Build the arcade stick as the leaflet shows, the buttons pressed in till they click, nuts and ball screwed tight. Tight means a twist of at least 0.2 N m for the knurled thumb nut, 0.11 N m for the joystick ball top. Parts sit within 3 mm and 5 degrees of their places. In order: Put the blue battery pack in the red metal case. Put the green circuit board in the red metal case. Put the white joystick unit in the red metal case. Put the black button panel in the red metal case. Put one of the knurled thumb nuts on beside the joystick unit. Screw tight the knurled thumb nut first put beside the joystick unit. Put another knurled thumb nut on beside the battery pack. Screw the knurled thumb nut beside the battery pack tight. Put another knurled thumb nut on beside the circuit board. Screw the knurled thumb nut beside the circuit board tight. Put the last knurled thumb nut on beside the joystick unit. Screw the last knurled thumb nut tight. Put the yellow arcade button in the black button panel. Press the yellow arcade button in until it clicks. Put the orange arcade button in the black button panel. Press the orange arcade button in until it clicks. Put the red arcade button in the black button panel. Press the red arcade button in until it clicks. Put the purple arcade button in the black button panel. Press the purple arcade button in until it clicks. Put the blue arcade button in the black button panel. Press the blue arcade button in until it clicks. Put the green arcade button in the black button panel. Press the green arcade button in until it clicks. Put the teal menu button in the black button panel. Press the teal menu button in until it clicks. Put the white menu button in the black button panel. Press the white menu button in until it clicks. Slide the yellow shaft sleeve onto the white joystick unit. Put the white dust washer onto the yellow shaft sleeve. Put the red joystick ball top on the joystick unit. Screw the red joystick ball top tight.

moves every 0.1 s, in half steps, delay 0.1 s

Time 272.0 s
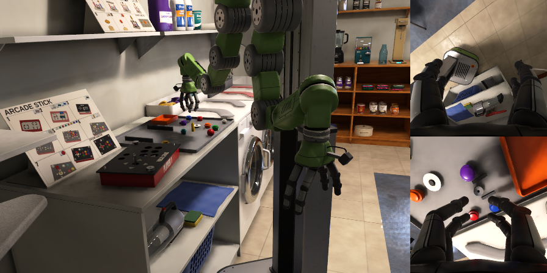C517 R474601707500600500437500577035t519475647i518525647m482525647r482475647e506558639 L561602440500600500419500442126t518574647i518426647m482426647r482574647e547566510

hold
hold
hold
R499510498502502499500t500506500i500495500m500494500r500506500
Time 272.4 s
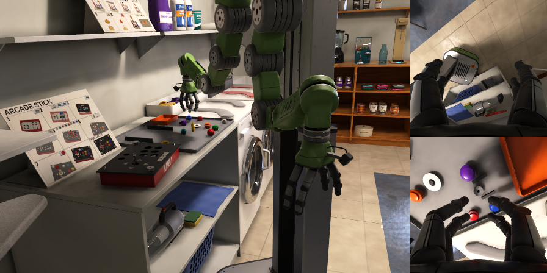C517 R474601707500600500436500577035t519475647i518525647m482525647r482475647e506558639 L562602439500600500419500442126t518574647i518426647m482426647r482574647e547566510

R499520498t500512500i500489500m500489500r500511500
R501524497t500513500i500488500m500488500r500512500
R501524497t500506500i500490500m500495500r500506500
R501522497500500500500t500504500i500495500m500494500r500506500
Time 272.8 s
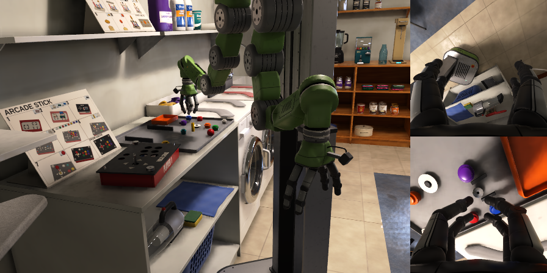C517 R474605707500600501437500578012t519487647i518515647m482515647r482485647e506559638 L562602439500600500419500442126t518574647i518426647m482426647r482574647e547566510

R501520497t500504499i500497499m500495499r500504499
R502518499t500509497i500491496m500489496r500511496
R502518499t500500499i500499500m500499500r500501500
R501516497t500497501
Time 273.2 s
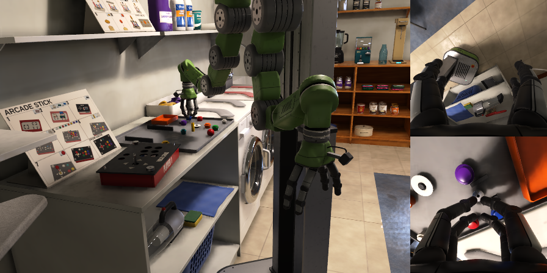C517 R474610707500600500437500578000t519493645i518508645m482507645r482493645e506560638 L562602439500600500419500442126t518574647i518426647m482426647r482574647e547566510

R501514497
R501508497
hold
hold
